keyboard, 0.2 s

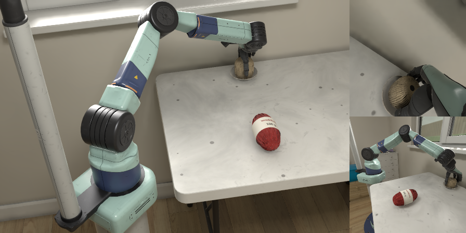R 198 1069 1673, 0 100 5, -6 -5 100, 82, tips 15 -1 124, 21 95 126, 4 96 126, -12 96 122, -28 96 106. Camera 1125, -4 61 79, 100 7 0

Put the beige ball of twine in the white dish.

> a2 r25 s2 z13 thumb 0 -4 0 index 0 4 0 middle 0 3 0 ring 0 3 0 little 0 2 -1
